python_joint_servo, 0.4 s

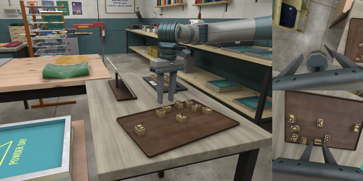R joints 51 78 -48 103 -97 95 124, 502 -564 53, 0 0 -100, 97 -22 0, 41. L joints 101 3 -82 85 -80 99 -96, 565 -98 219, 0 0 -100, 0 -100 0, 128. Torso joints 683. Base. Camera 1047 -86 361, -59 -72 -35, -77 64 -1
right.servo_j([0.897, 1.359, -0.832, 1.789, -1.690, 1.666, 2.169])
right.gripper.move(0.041)
left.servo_j([1.756, 0.054, -1.435, 1.486, -1.399, 1.729, -1.684])
left.gripper.move(0.128)
torso.move(0.683)
base.move(0.000, 0.000, 0.000)

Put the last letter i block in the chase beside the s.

right.servo_j([0.860, 1.357, -0.847, 1.785, -1.708, 1.617, 2.166])
